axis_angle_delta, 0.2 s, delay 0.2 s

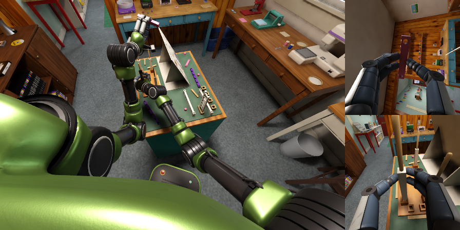R 610 386 180, 82 49 -30, 51 -86 1, 11, tips 0 -15 145, 12 14 146, -12 14 147. L 664 317 465, 94 -7 33, 34 18 -92, 12, tips 0 16 145, 12 -13 146, -12 -13 146. Base. Camera 97 23 735, 47 14 -87, 30 -96 0

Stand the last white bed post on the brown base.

right position: 0.1 0.5 -0.9; rotation: -0.31 0.29 0.90 0.2; gripper: 0.0; thumb: 0.0 0.9 -0.3; index: 0.0 -0.7 -0.3; middle: 0.0 -0.7 -0.3
left position: 0.0 -0.1 0.0; rotation: 0.87 -0.28 -0.40 0.1; gripper: 0.0; thumb: 0.0 -0.8 -0.3; index: 0.0 0.6 -0.3; middle: 0.0 0.6 -0.2
base: 0.0 0.0 0.0
